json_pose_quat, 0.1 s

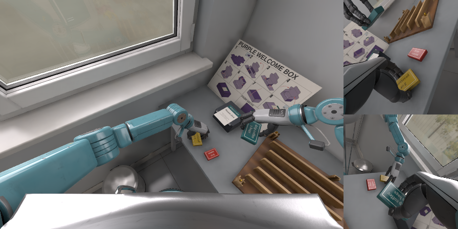R 361 -305 956, 3 6 -100, 50 86 6, 49, tips 15 10 124, 21 75 125, 4 75 125. L 403 -123 795, 0 0 -100, -9 100 0, 45, tips 16 -16 124, 21 -76 125, 4 -77 125. Base. Head 0 56. Camera 115 0 1426, 56 0 -83, 0 -100 0
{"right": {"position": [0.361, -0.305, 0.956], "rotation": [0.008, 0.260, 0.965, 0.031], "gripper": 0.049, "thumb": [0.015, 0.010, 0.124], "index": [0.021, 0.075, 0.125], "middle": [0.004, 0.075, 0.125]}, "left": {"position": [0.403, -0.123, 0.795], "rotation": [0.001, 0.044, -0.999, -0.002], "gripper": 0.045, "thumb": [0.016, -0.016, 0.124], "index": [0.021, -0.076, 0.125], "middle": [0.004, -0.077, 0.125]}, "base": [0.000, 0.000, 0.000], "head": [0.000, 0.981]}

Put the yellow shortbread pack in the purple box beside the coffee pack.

{"right": {"gripper": 0.034, "thumb": [0.016, 0.028, 0.122], "index": [0.021, 0.064, 0.123], "middle": [0.004, 0.067, 0.123]}, "left": {"gripper": 0.038, "thumb": [0.015, -0.018, 0.124], "index": [0.021, -0.073, 0.125], "middle": [0.004, -0.071, 0.125]}}
